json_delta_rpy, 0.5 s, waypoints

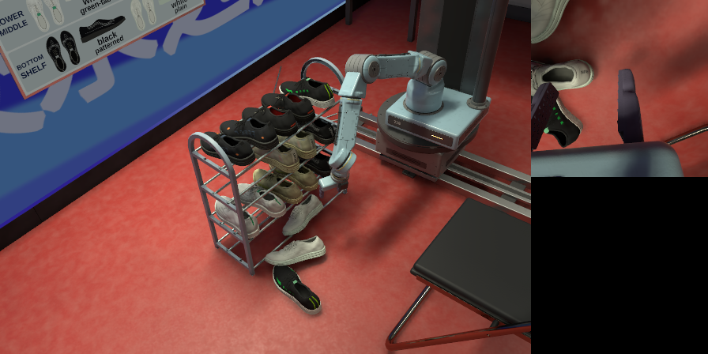R 613 -53 249, -12 -20 -97, -88 48 1, 63. Base. Camera 1738 748 1593, -51 -54 -67, -66 75 -10

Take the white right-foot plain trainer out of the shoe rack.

{"arm": {"position": {"x": 32.3, "y": -16.2, "z": -86.5}, "rotation": {"roll": 3.2, "pitch": -31.5, "yaw": -19.0}}}
